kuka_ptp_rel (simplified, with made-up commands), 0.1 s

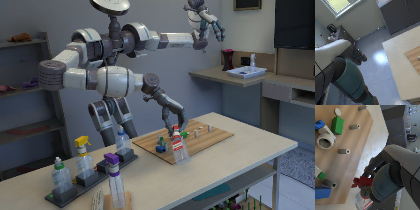R joints 102 50 -100 113 37 -56 4, 742 -186 123, 48 -47 -74, 49 84 -21, 17, tips 22 40 153, 33 77 154, 8 78 155. L joints 78 71 -21 128 77 -102 43, 544 365 468, 0 0 -100, -100 0 0, 119, tips 21 14 152, 30 -130 154, 6 -130 154. Torso joints 508. Base. Camera 1637 -1058 656, -72 63 -31, 68 73 -9

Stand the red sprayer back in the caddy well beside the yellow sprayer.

R: PTP_REL {A1 1.75, A2 0.41, A3 0.69, A4 -1.71, A5 7.08, A6 0.47, A7 -1.96}
R: GRIP(2.4)
L: PTP_REL {A1 0.10, A2 -0.10, A3 -0.06, A4 0.01, A5 -0.04, A6 -0.11, A7 0.04}
